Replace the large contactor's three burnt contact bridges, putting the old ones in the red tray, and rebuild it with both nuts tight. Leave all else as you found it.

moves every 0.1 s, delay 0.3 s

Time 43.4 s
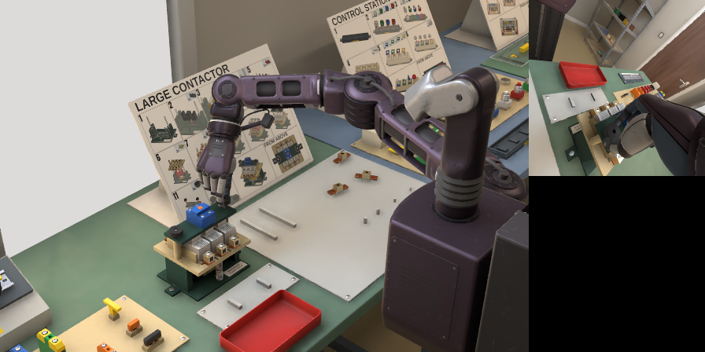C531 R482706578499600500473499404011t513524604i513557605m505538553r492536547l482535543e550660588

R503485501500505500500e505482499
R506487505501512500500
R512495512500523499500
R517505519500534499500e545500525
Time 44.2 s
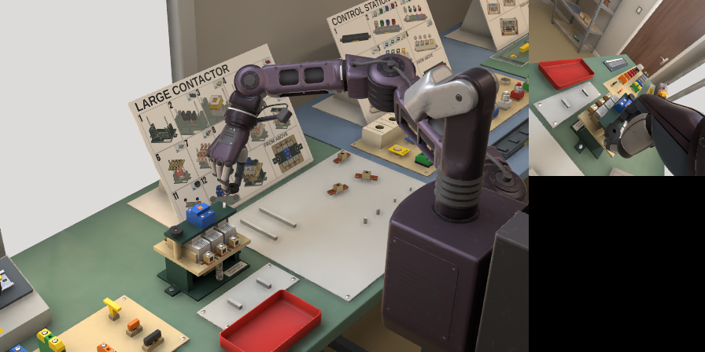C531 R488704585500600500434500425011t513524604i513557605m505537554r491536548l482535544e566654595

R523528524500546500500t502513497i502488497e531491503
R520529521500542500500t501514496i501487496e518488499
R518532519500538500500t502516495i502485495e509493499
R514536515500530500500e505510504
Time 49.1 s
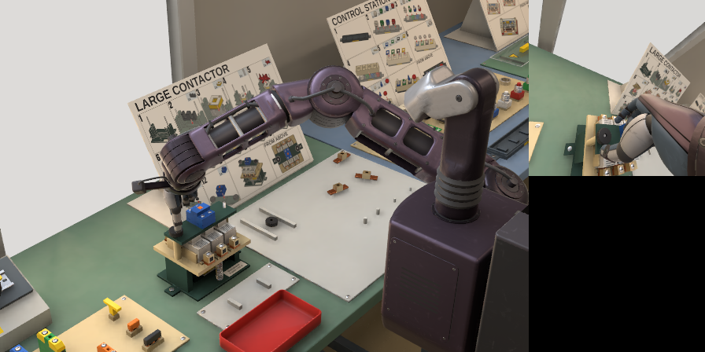C531 R461701554500600500477500597026t513513605i512565605m505537562r491534556l482532550e530641552

R500515499t500513500i500488501
R500513499i500488500e497510505
R501508499t500504499i500495499e499507505
R501504500t501508498i501492498m500500499r500500499l500501499
Rt502514496i503487496m500500497r500500497l500500498
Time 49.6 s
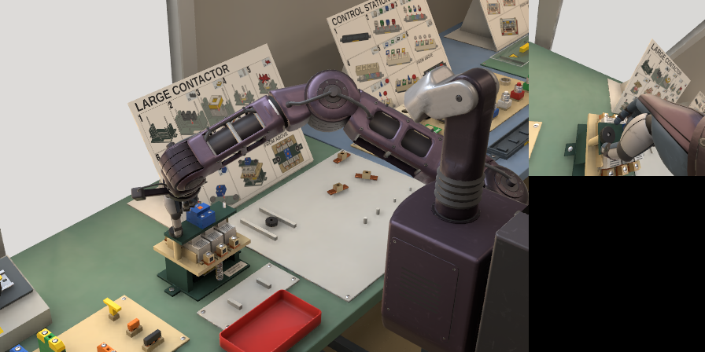C531 R461706554500600500478500598014t512521605i512558606m505537562r491534556l482532550e528644552

Rt502517495i503485495
Rt502518495i502484495m500500497l501500498
Rt502517495m500500497r500500498l501500498
R500500499r500500498
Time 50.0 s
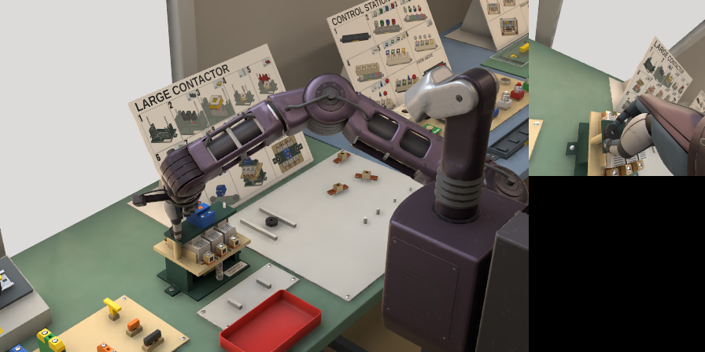C531 R461707554500600500478500598011t512522604i514555605m505537560r491534554l482533549e528645553

Rm500500497r500500498l500500498
hold
Rm500500498r500500498l500500498
Rm500500498r500500498
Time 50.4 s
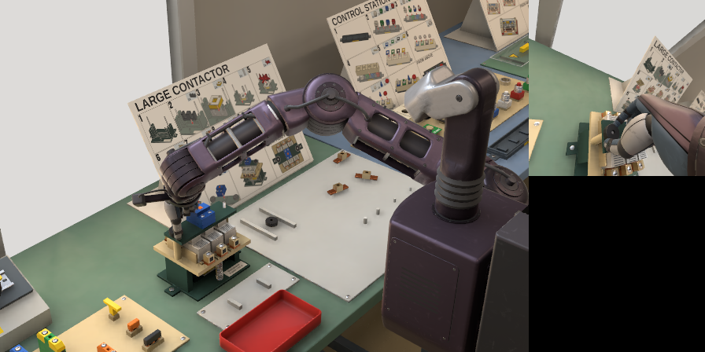C531 R461707554500600500478500598011t512523604i513555605m506537557r492534552l483533546e528645553

R500501500500488500500t503524491i504477491l500501499e506500514
R500501500499465500500t504529488i505473488m500501498r500501498l500501499e516507540
R500500500499447500500t504529488e526513557
R500500500499440500500i503472487l500501499
R500500499500439500500t504529488r500501499
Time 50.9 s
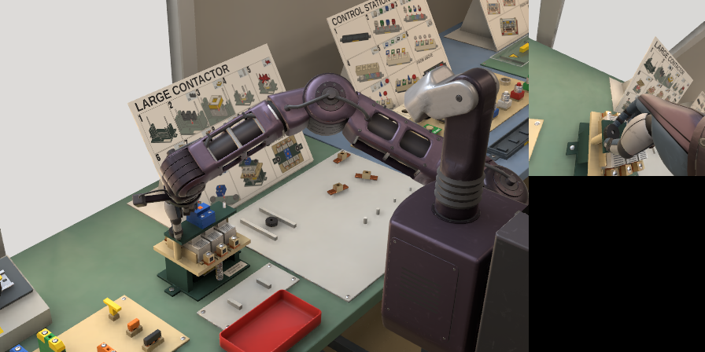C531 R461708554501600501468500595010t512523604i515554605m506537554r492534549l482533544e531645559

R500500499500439500500e527515538
R500500499500441501500
R500500499499444501500
R499500499499447500500
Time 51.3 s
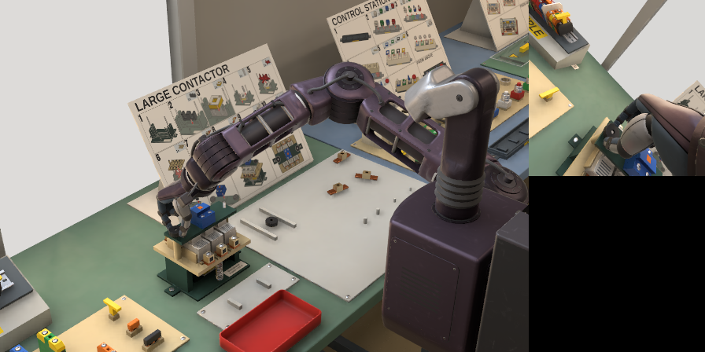C531 R461708554501600500409501542010t514524604i513554605m506538553r492535548l482534543e542651578

R499500499500448500500
R500500498500447500500
R500500498499445500500
R500501498499445500500t499526490i505474489r500501499e469513468
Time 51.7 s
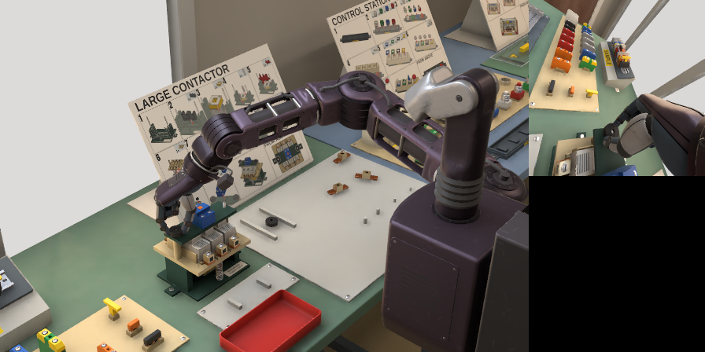C531 R461707555501600500405501468010t515524604i513554605m506538553r492535547l482535543e544663584

R500500498500473501500t499512496i502488496
R501499499501516501500t500499500i500501500r500499500e512486512
R501500500501546500500t500498500i500503500r500499501
R502500499500554501500t501497500i500505500e525460517
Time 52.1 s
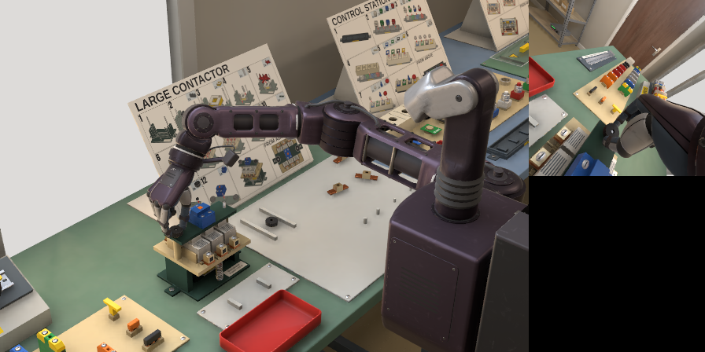C531 R460707554501600500450500414010t515524604i513554605m506538553r492536547l482535543e535669576

R500500498500553501500t501499500i500501500
R501500498500550501500t501497500i500502500
R501500498500550500500t499498500m500499503r500500502l500500501
R501500499500551500500t498498500m500500505r500498503l500499503e491472476
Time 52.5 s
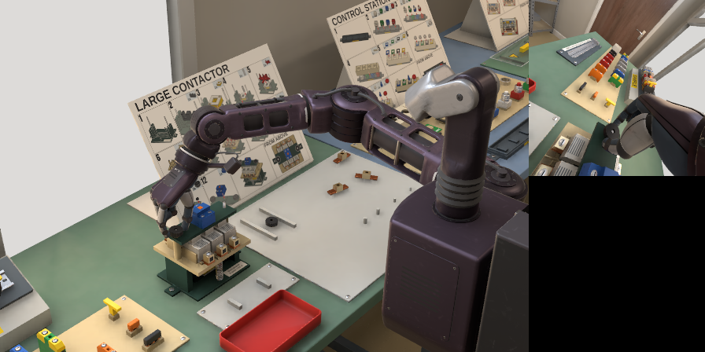C531 R461708555500600501411501455016t515520605i513558605m506538553r492535548l482535543e545656583

R500499499500555501500m500500505r500499505l501498503e484485474
R499499499500559501500t498500500m500500505r500500503l500499504
R499499499500561501500t498503500i500497500m500499505r500500505l500499505e473503467
R499499498500561500500t499505500i500495500e470518469
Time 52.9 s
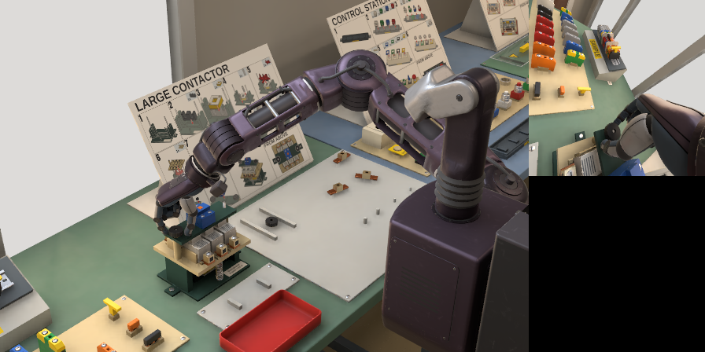C531 R461708554501600501401501513018t515519604i513560605m506537555r492534549l482534544e543644576

R501501498500560500500i500495500e470511457
R501501498500528499500t501500500i500494500
R500499497500483500500t502505499i501496499e508504517
R501499499499451499500t502515496i502486495m500500499r500500498l501501498e524511549
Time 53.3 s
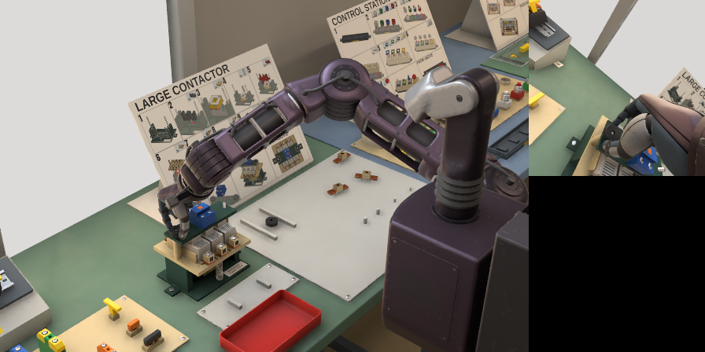C531 R461708555500600500450500587015t511520605i513557605m506536562r492533555l482532550e531646560

R502499500499441500500t502525491i504476490m500500497
R501499500500439500500t502529488i505473487r500500497
R501499499500439500500i505474488m500500497l500500498
R501499499499442500500t500528489i505473488m500500497r500500498l500500498e520521529
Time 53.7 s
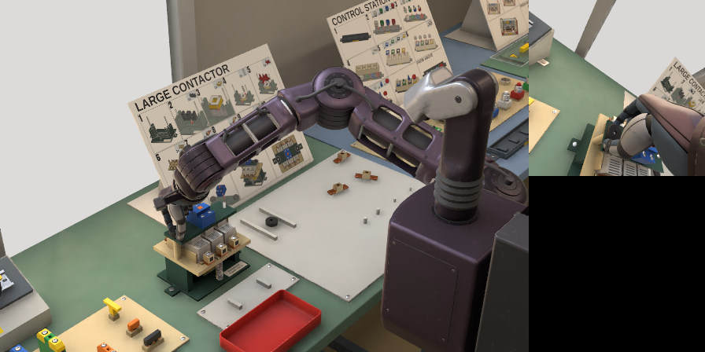C531 R460708554501600500430500572011t514522604i513554605m506536561r492533555l482533549e537648571

R500499500499447500500r500500498l500500498
R500498500499448501500t500527489m500500497r500500498l500500498
R500498500499448500500
R500499500499447500500m500500497r500500498l500501498
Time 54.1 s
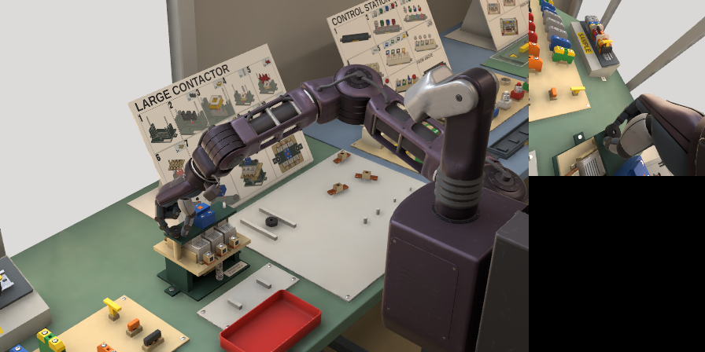C531 R461708554501600501400501508010t515524604i513554605m506537558r492533552l482533547e544654581

R500499499499445500500
R500499499499447500500t499522492i504477491l500500499e467509467
R500499499499482500500t499508498i501491498m500500501l500499500e490491488
R500498499500523500500t500499500i501501500r500500501l500499501
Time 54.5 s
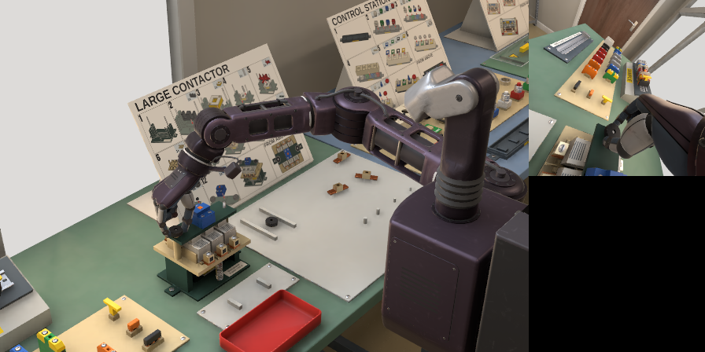C531 R461708554500600501425501434009t515524604i513555605m506537554r492533550l482534545e540670581

R501499500499549500500t499498500i501503500e529471524
R501499500499554501500t500496500i501505500
R500499499499553501500t500499500i500500499
R500499497499551501500t500498500i500501500
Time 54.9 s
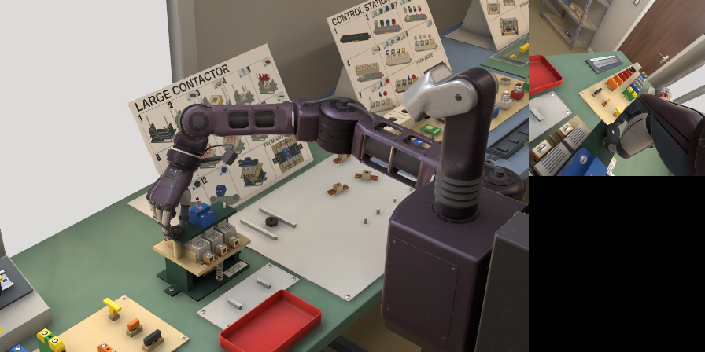C531 R461708554500600502438501421011t516522604i513556606m506537554r492533549l482533545e538666580

R501499497499550500500t499499500m500500503r500500502l500500501
R501499498500552500500t498499500i499501500m500500505r500500503l501499502e490474475
R499499499500554500500t498499500m499500505l501499502
R498499500500557501500m499500504r499501503l500499502e478502475
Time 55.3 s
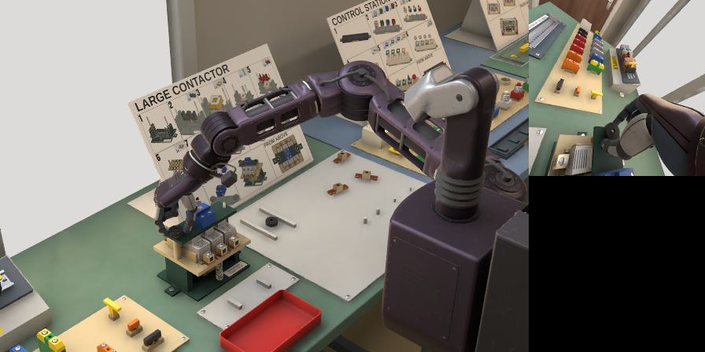C531 R461708554500600501400500490016t515520604i513559605m506537555r492533550l482533545e544645577

R499499499500560501500t499503500i500497500m500500503r499501503l500500503e473514475
R500500498500561500500t499505500i500496500e469522471
R501501498500558499500i500496500r500500501e470505453
R501500498500523500500t501500500i500496500
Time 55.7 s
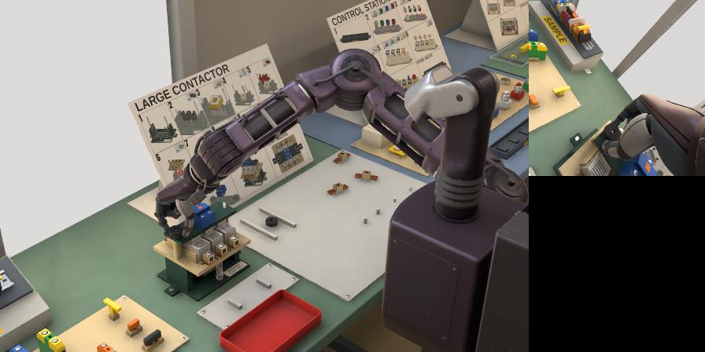C531 R461708555500600500415500552017t513519604i513560605m505536560r492533553l482532548e539642570

R500499498500479500500t501499500i500496500e510503520
R501500500500449500500t501504499i500497499
R501499501499441500500t501514497i502486496m500500499r500500498l500501499
R501499499500440500500t502525492i504478492m500500497l500500498
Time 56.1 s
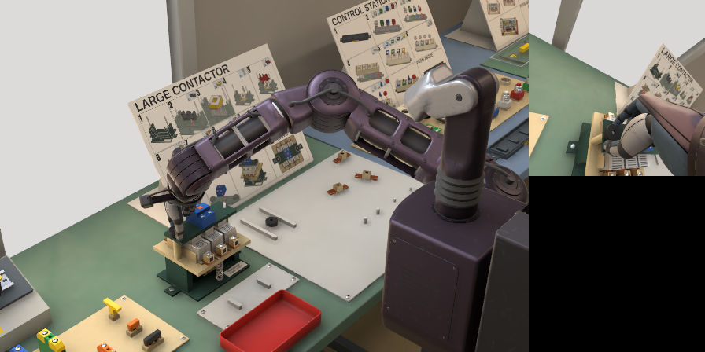C531 R460708554500600501461499592014t512521605i512557606m506536562r492534555l482532550e532645562

R500499498500440500500t503530488i505474488r500500497l501500498
R500499498499442500500t502528488i505474488m500500497l501500498
R500499498499446500500i505473487m500500497r500500498l501500498
R500499499500449500500r500500498l500500498
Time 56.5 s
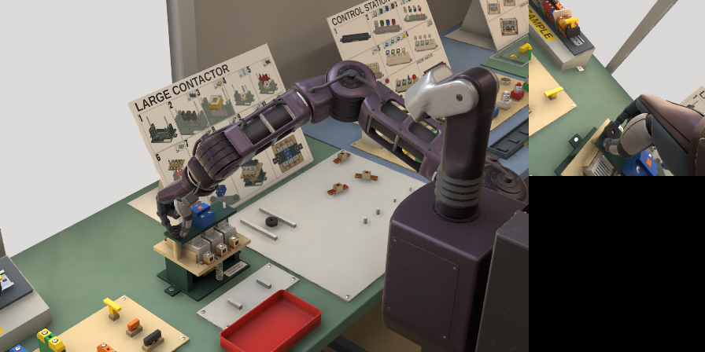C531 R461708555500600501406500535010t513524604i513555605m506536560r492534554l482533549e543651579

R500499499500449500500m500500497r500500498l500500498e495529502
R500499499500449500500
R500498498500446501500m500500497r500500498l500501498
R501499498500448500500t501522492i504477491l500500499e469513468
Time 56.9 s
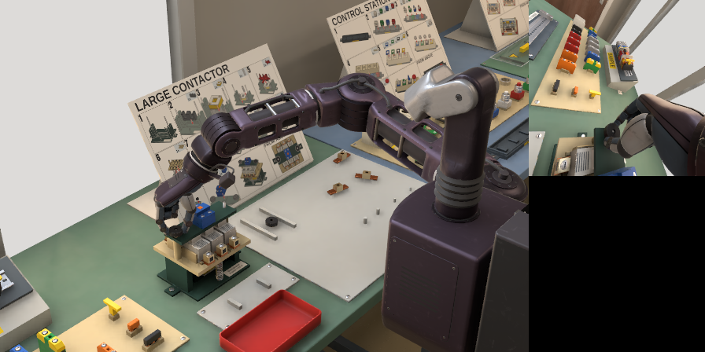C531 R461708555501600500407501463009t513524604i513555605m506536557r492534551l483533546e544663584

R501499498500481501500t500509498i501491498m500500501r500500499
R501498499501523501500t500499500i499501500r500500501l500500501e515482515
R502499500501549501500t501498500i498504500l500500501
R502499499501554500500t501497500i499505500
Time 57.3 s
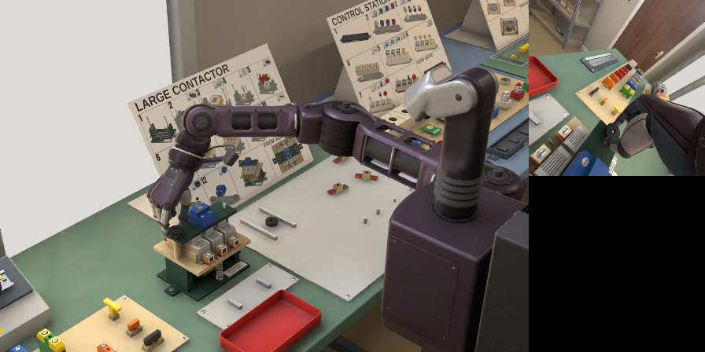C531 R460708554501600500451500413009t513524604i515555605m506537554r492534549l482533544e535669577

R500499498500553500500t501500500i500499500e514450497
R499500499500550501500t500498500i499501500
R500500499500550501500t500498500i499500500m500500503r500500502l500500501
R501500498500552500500i500501500m500500504l501499502e490472473
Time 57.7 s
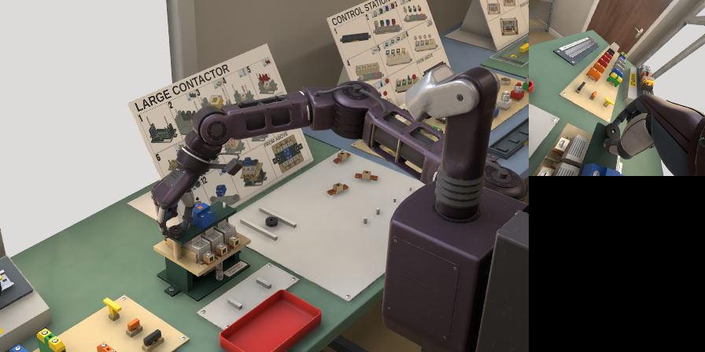C531 R461707554501600501410501457015t513521604i513559605m506537556r492534550l482533545e545655582

R500499499500554500500m500500504e485491477
R499499499500557501500r500500502l500500501e479503477
R499499499500559501500t499504500i500496500m499500503r500500503l500501503e473514475
R499499498500561501500t499505500i500494500e469520470
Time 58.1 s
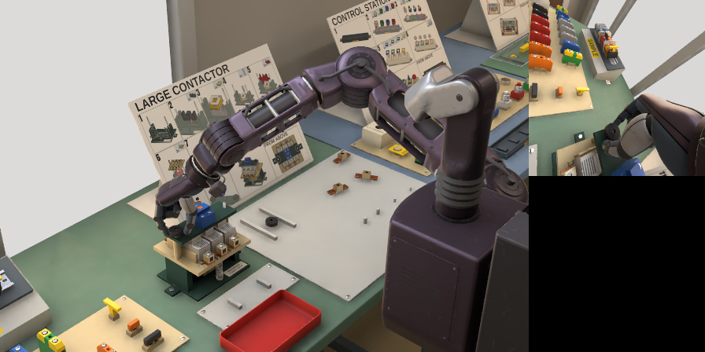C531 R461708554501600501403501526016t513519604i512559605m506536559r492534552l482532547e541642572

R501501498500560499500e470506452
R501500498500543499500t501503499l500500501e479495454
R500498497501521500500t503513497i502489497m500500499r500500499l500500499
Rt504523492i504479491m500500497r500500498l500500498
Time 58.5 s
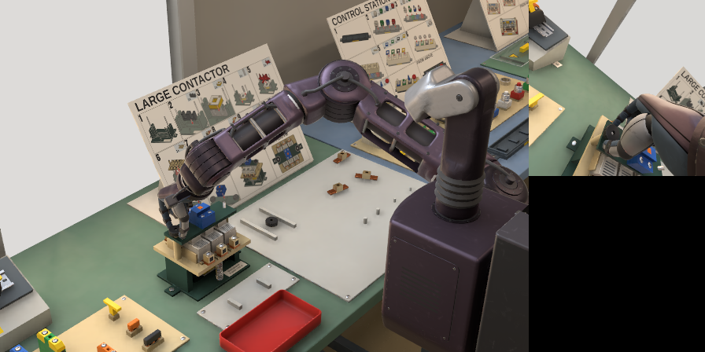C531 R461707555500600500452500588014t511520605i513556606m505536562r492533555l482533550e530646560

R501500500t503521493i504478490r500500497
Rt501514496i501485494m500500497l501500498
R500500499499491500500t502512497i499489496m500500497r500500498l501501498
R500500498499470500500t503509498i498492498r500500498e514505535
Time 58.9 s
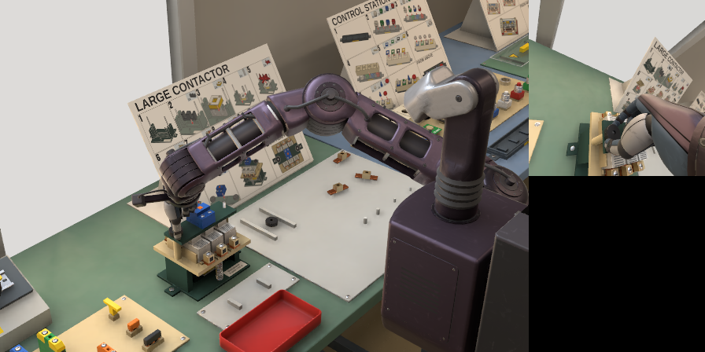C531 R461707554500600501478499598010t512523604i514554606m505536561r492534554l482533549e528645553

R501499499500450500500t504508498i500492498m500500497r500500498l500500498e524513555
R501499500500441500500i501490497r500500498l500500498
R500499499500439500500t502509498i502489497m500500498r500500498
R500499498500439500500t500512497i502488496m500500498r500501498l500500498
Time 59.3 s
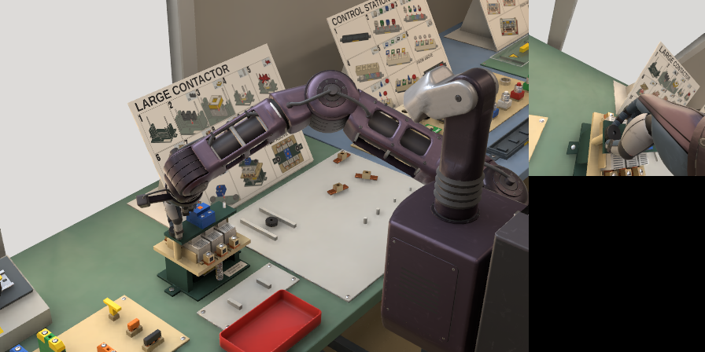C531 R460707554500600500454500589011t511523604i513555605m505536557r492534551l483534546e533647564

R501500498499440500500t499513497i502487496m500501498e522519532
R501499498499444500500t499508498i501491497l500501499
R500499498500446500500t499508498i501490497r499501499l500501499
R500499499500448500500t500510498i502488497m500501499e497531506
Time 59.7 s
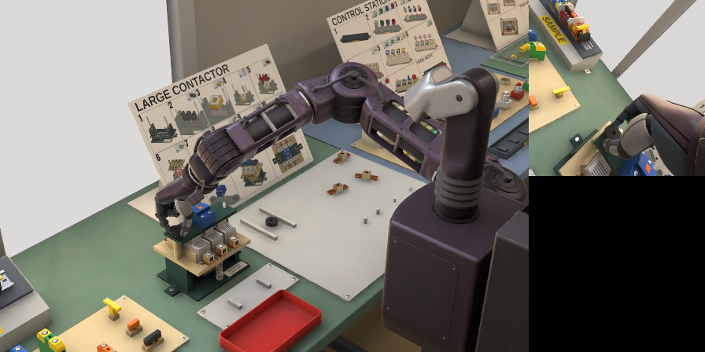C531 R461707554501600500403500525011t513522604i513555605m505536554r492534549l482534544e543653581

R500499499500449500500t500512497i502487496
R500499499500448500500t499513496i502485495r500501499
R501500499500445500500t499515495i502484494e469517471
R501500498500466501500t499507498i501492498
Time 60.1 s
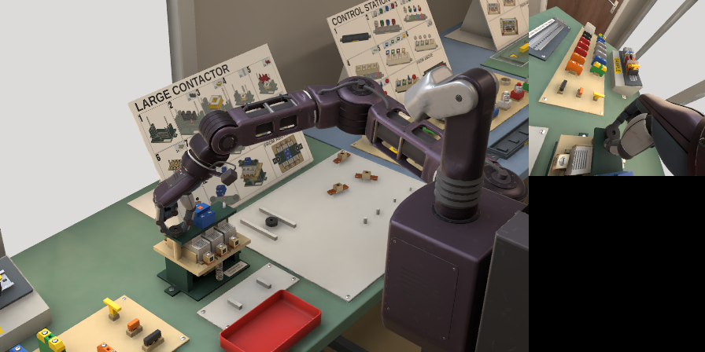C531 R461707554501600500412501453012t512522604i513555605m505538553r491535548l482535543e543665584

R500499498500507501500t500499500i501500500r500499500e506488505
R501499499501541500500t500498500i500503500
R502499500501553500500t500497500i500505500
R501500498500553500500t501499500i500501500e518455504
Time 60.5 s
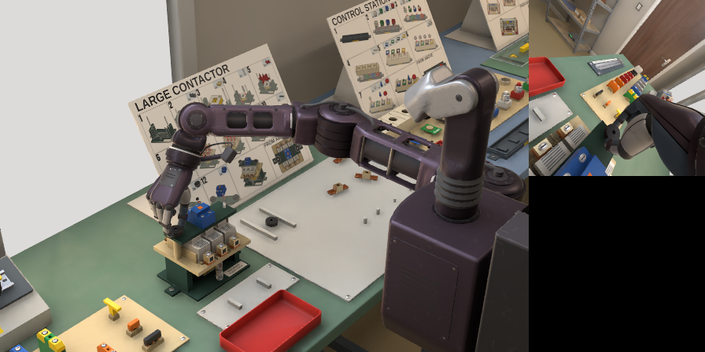C531 R460707554500600500449500414012t512521604i513554605m505538552r492536547l482535543e537668579

R500500498500551500500t500498500i500501500
R500499498500549500500
R501499499500550500500t500499500i500502500m500499504r500500503l500500502e493462471
R500499499500553501500m500499505r500499503l500499502e487482474
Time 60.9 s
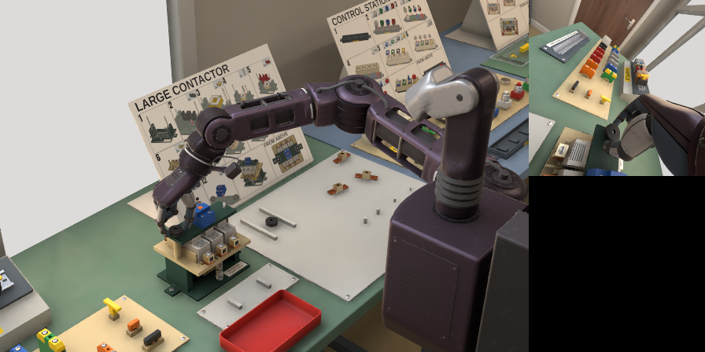C531 R461707554500600501405501467016t512519604i513558605m505538552r492535547l482535543e545651581

R499500499500556501500m500500505r500499506l500498505e481499477
R499499499500559501500m500500505e475510476
R499499498500560501500t501504500i500496500m500499506r500500505l501499505e470521474
R501501498500561500500e469512459
